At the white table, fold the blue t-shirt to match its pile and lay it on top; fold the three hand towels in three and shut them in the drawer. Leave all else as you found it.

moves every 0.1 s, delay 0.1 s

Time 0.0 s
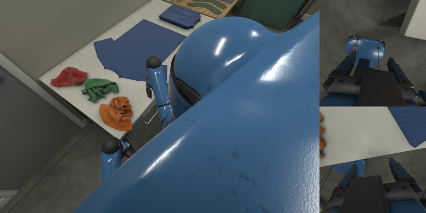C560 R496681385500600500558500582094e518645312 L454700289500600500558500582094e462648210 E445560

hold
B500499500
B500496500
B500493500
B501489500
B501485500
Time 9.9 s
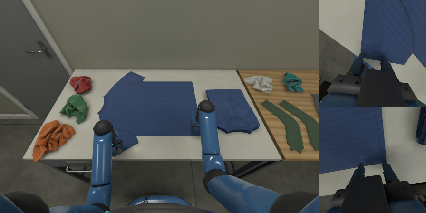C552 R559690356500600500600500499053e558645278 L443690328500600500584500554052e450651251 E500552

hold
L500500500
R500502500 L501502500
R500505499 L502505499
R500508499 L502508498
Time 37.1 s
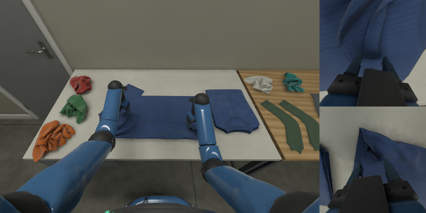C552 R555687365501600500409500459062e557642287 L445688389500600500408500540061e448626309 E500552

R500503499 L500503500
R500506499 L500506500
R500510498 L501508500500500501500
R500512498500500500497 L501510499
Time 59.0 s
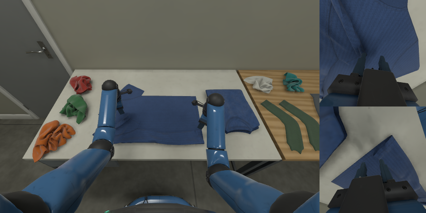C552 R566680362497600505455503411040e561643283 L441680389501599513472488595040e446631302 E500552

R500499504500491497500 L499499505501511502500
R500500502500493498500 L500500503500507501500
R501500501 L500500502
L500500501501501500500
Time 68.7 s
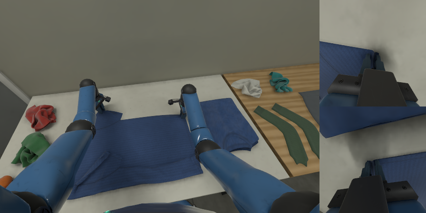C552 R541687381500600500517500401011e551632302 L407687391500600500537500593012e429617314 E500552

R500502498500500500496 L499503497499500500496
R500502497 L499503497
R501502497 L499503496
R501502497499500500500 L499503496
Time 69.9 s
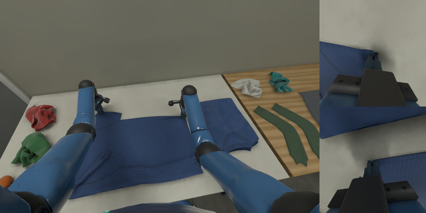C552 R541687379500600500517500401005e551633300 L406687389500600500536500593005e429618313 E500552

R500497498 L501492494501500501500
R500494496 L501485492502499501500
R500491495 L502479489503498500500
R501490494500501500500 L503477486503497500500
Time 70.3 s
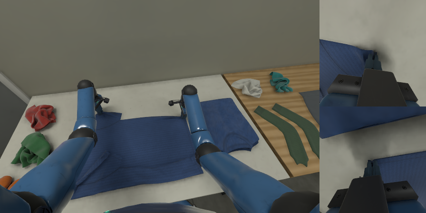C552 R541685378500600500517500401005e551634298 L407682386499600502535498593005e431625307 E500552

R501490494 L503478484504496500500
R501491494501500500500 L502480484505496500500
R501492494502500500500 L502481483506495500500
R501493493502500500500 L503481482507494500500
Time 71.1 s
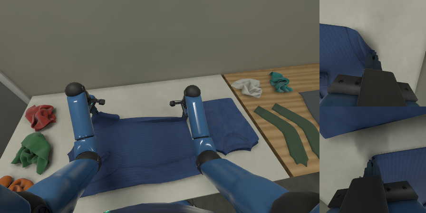C552 R542678373499600506516506401005e552639292 L409664371497598521521480596005e435640288 E500552

R502495492504500501500 L503488479507493500500
R501496492504500501500 L503489478507493500500
R501496492504500501500 L503489478507493500500
R501496491505500501500 L503490477507492500500
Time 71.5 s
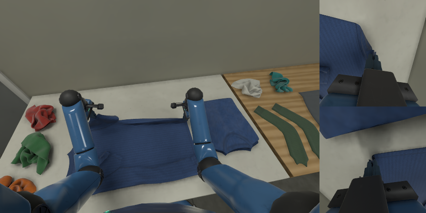C552 R542676369498599512516512402005e553642286 L411659361494595532512469594005e439645277 E500552

R502496491506500501500 L504491476507492500500
R502497491506500501500 L504491475507492500500
R502497491506500501500 L504492475506491501500
R502497491507500501500 L504493476506491501500
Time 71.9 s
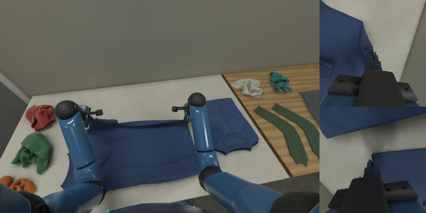C552 R543674365496598520516521404005e554645278 L412655351489591541500459591005e443649265 E500552

R502498492507500501500 L504495476505491500500
R501499492506500501500 L504498475504491500500
R501499492506500501500 L504500476503491500500
R501501492506500501500 L504504476502491500500
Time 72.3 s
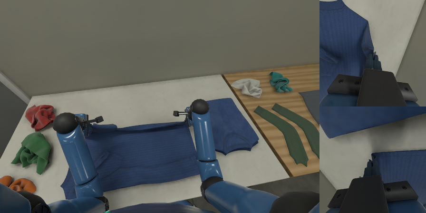C552 R544674361495595530516530406005e555648269 L414653340482587545488452587005e448651253 E500552

R502502492507500501500 L504508476501490500500
R502503492507500501500 L504512477500490501500
R501504492506500501500 L504514476499490501500
R501505493506500501500 L504516476500491500500
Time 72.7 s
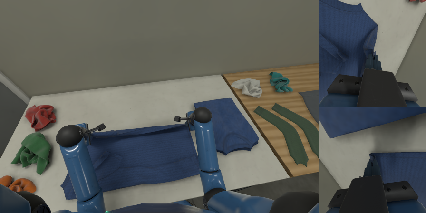C552 R544675358493592539515540409005e556650260 L416657329475587543476451584005e452651240 E500552

R501505493506500501500 L504517477500491501500
R501504493505500501500 L503516478500491501500
R501504493505500501500 L503515478500491502500
R501505494504500500500 L504516479500492502500
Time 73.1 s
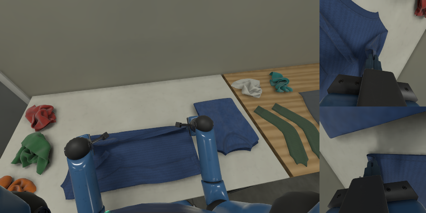C552 R545677355492588546515547413005e557651251 L418664319469586539465451580005e455648225 E500552

R501506494504501500500 L504516480501492503500
R501505495504500501500 L503517479501492503500
R501505495504500501500 L503517479501493502500
R501506494503500500500 L503516479501493501500
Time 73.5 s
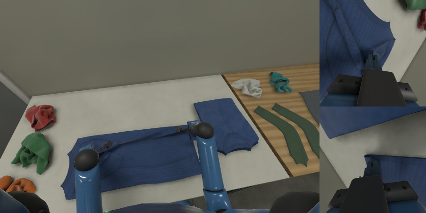C552 R545679352491585551514552416005e558651245 L419672310460585536458449575005e456644212 E500552

R501505493503500500500 L504516479502493500500
R501505494503500501500 L503514481502494499500
R501504495503500501500 L503511483502495498500
R501504496 L502508487502496498500
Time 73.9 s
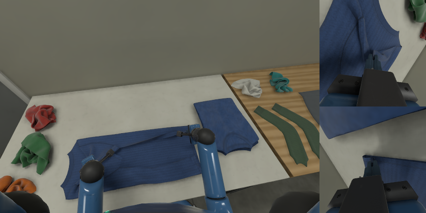C552 R546682350490583555513556418005e558651239 L421678301457584534451447569005e455639202 E500552

R500503497 L502506492502498499500
R500501498 L501503496501499499500
hold
R500500500
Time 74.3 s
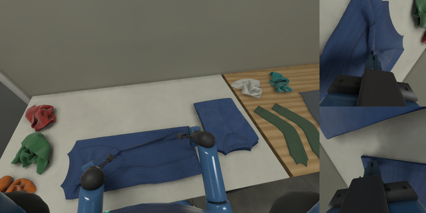C552 R546682349490582556513557419005e559651238 L421680298458584535448446566005e456637199 E500552

hold
hold
hold
R501499498499500500500 L501498497499500499500
R501499496498500499500 L502497495498500497500
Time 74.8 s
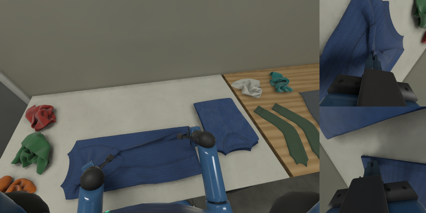C552 R546682348490583555513556418005e559651238 L421680298458584534448447567005e456637199 E500552

R501500495497500499500 L503499494497499496500
R501501496495500499515 L503501494497499496515
R501500497494500499509 L503501496497500497510
R500500497494500499519 L503501497497500496520
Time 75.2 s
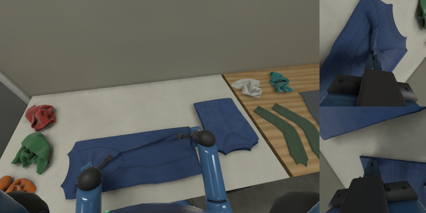C552 R546683347492586550514550415005e558651240 L423680295463588530444453569005e458638200 E500552

R500500495493500499500 L504500496496500495500
R501501493493500499500 L505500495496500495500
R502501490492500499500 L507501493495500494500
R502501487491500499500 L509501490494500494500
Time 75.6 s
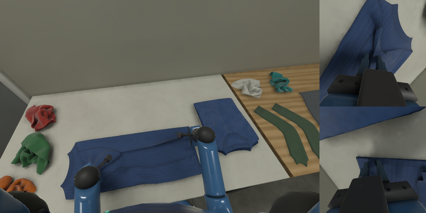C552 R547683343493591540515540410024e558651243 L425680293470592524441462571025e460639202 E500552

R502500486491500498500 L510500490492499496500
R502498485491500498504 L511499492490499498504
R502493486492500499500 L511495496491499500500
R502488489493500499504 L510490498493499502504
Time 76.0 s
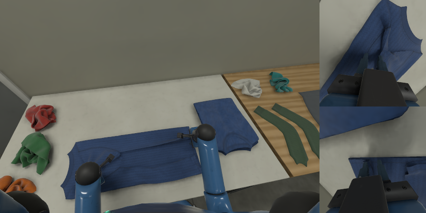C552 R548682337495596528516528405028e558651245 L430679290473596512439473575029e455641205 E500552

R502481492494500499500 L510484502495499501500
R501477495495500499500 L510481505497499500500
R501485497 L506487505
hold
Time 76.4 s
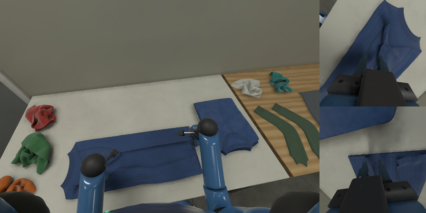C552 R548674334497598521516522404032e557651250 L433673291472596507438476575033e450644212 E500552

hold
hold
hold
hold
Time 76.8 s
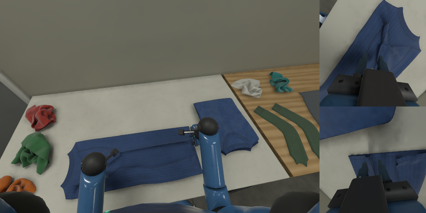C552 R548674334497598521516521404032e557651250 L433673291472596507438476575033e450644212 E500552

hold
hold
R500497500 L500498500
R500491500e500492501 L500492500e499492500
R500483500e500483500 L500483500e499483499
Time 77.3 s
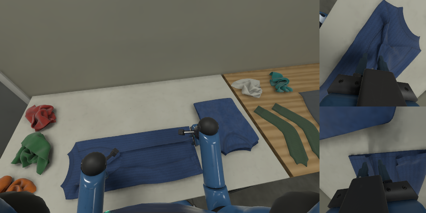C552 R548673334497598521516521404032e557650251 L433672291472596507438476575033e450644212 E500552

R500477500e500478501 L500477500e500479500
R500474500e500479503 L500474499e500480502
R500477500e500480502 L500477500e500480501
R500480500e500480500 L500480500e500480500
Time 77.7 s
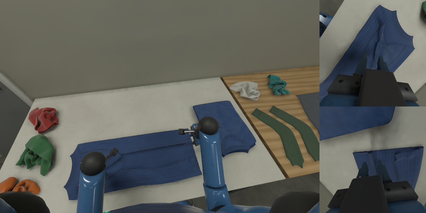C552 R548672335497598521516522404032e557650251 L433671291472596507438476575033e450644213 E500552

R500482500e500480499 L500482500e500480499
R500487500e500482497 L500487500e500480497
hold
hold
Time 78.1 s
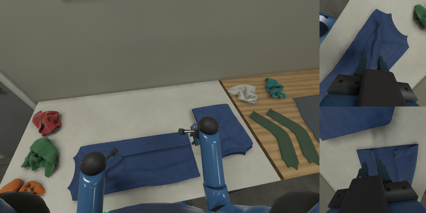C552 R548674335497598521516521404032e557651250 L433673291472596507438476575033e450644212 E500552

L500500500
hold
hold
B500499501
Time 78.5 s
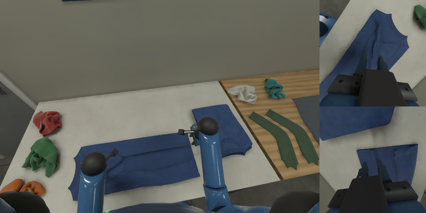C552 R548674335497598521516521404032e557651250 L433673291472596507438476575033e450644212 E500552

B499495507
B498488516
R501500499 B496480526
B495473535
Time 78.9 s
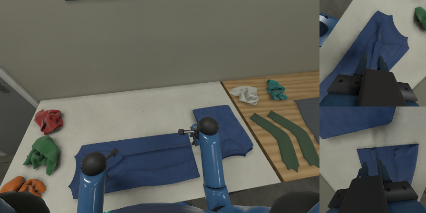C552 R549674334497598521516521404032e560651251 L434673291472596507438477575033e453644211 E500552

B494466543
B493461549
B492457555
B492454560
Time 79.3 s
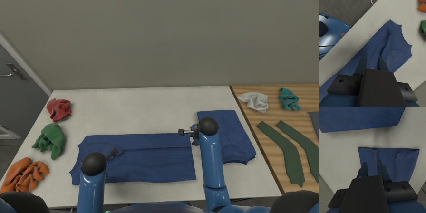C552 R548674334497598521516521404032e559651251 L433673291472596507438476575033e453644210 E500552

B492451564
B492450566
B492449566
B492450564
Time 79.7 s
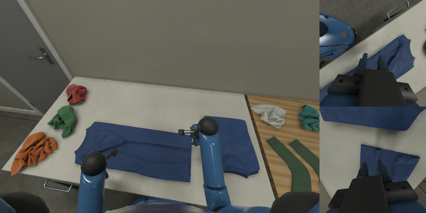C552 R548674335497598521516521404032e560651251 L434673291472596507438476575033e453644210 E500552

B492452562
B493456558
B493460553
B493464546
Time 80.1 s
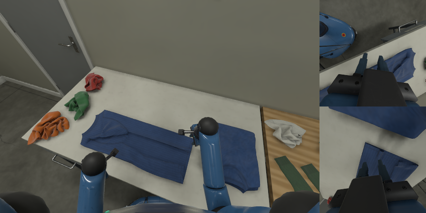C552 R548674335497598521516522404032e558651251 L433673291472596507438476575033e452644211 E500552

B494470539
B496477531
B497484522
B498491512
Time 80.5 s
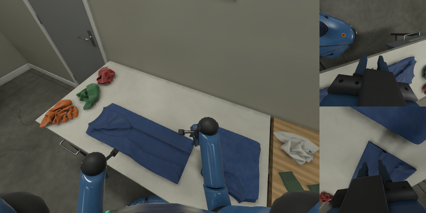C552 R548674335496598521516522404032e557651251 L433673291472596507438476575033e450644212 E500552

hold
hold
hold
hold
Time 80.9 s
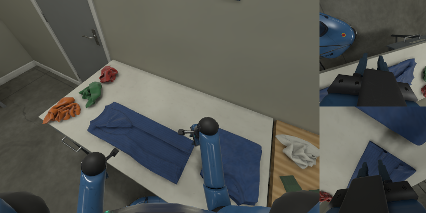C552 R549674334497598521516521404032e558651250 L434673291472596507438476575033e450644212 E500552

hold
R502501500500499499500 L505500503500504499500
R501502501499498498500 L509501506501508497500
R500503503498497498500 L513502509502513495500
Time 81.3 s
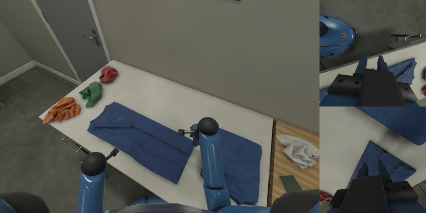C552 R548674335497598521517521404032e557651251 L435673292473596508441477578033e449644212 E500552

R501503503498496497503 L516502510502516494500
R502503503498496497500 L518503511501517494500
R502504503498496497500 L520503510501518494503
R502505503498496497500 L520502510501518494500
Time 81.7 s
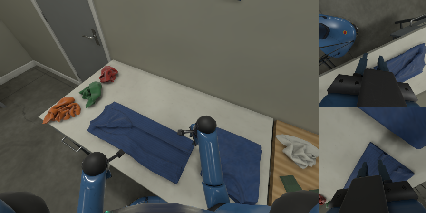C552 R549676336500598518524517404033e557651253 L442674297485598515460479589033e449645213 E500552

R502504502498496497500 L519502509501517494500
R502504502498496497500 L519503508501517495500
R501503503499495497500 L520504508501517495500
R501503503499495498500 L520503507501516496500
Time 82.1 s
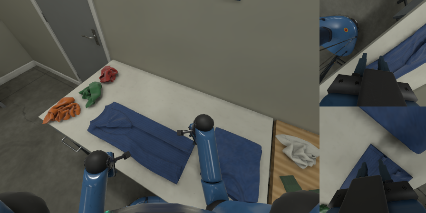C552 R550678337504599515530513406035e557651255 L451676301497598519483480597036e448645215 E500552

R501504502498495498503 L519503506501516497500
R501504502498496498500 L520503506500516497500
R501504502499496498500 L520503506500516498503
R501504502499495499500 L519503505500516499500
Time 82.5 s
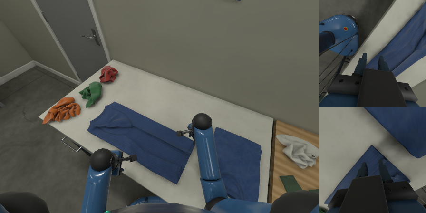C552 R550679338506599513537510408038e556650257 L459677304506598519506480598036e446646218 E500552

R500504502499495499500 L519503504500515500500
R500504502499495499500 L519504503500515500500
R500504502499495499500 L519504502500515501500
R501503502499495500500 L520504502500516501500
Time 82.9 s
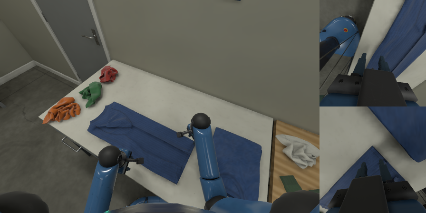C552 R551681339507599512545508411038e556650258 L468679305510598518529480593039e444648222 E500552

R501503502499494500503 L521504502500516502500
R500504502499494500500 L521504502500516503500
R500504501498495500500 L522504502500517503503
R500504501498495500500 L522504501500518503500
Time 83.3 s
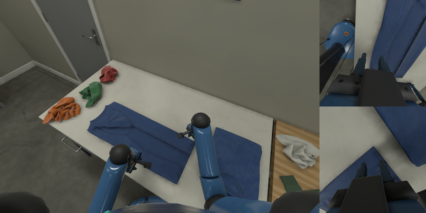C552 R551683340506599511552506415041e556650259 L477681306510598515552482583039e442649228 E500552

R500504501498494500500 L522504500500518503500
R500504501498494500500 L522505499500517503500
R499504501499494501500 L522505499500517503500
R499504501499494501503 L522505499500518503500
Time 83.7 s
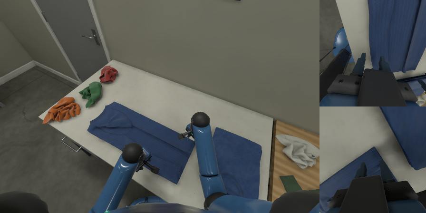C552 R551685340505600508560503420041e556650260 L487683306509599512574485566042e443650235 E500552

R500504501498495500500 L522505498500518503500
R500503501498495500500 L521505497500517503500
R499504501498494501500 L520505497500517503503
R499504501499494501500 L519505497500516503500
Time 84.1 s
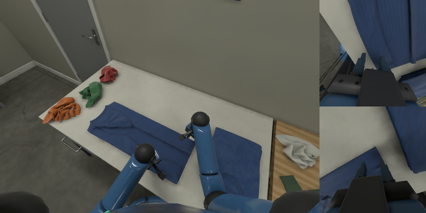C552 R550687341504600506566502425043e556650261 L496685305507599510589490544042e445651240 E500552

R500504500499494501500 L519505496500516502500
R500505500499494500500 L518505495500516502500
R499505500499495500500 L517505494499516502500
R499504500499495501500 L517505494499516502500
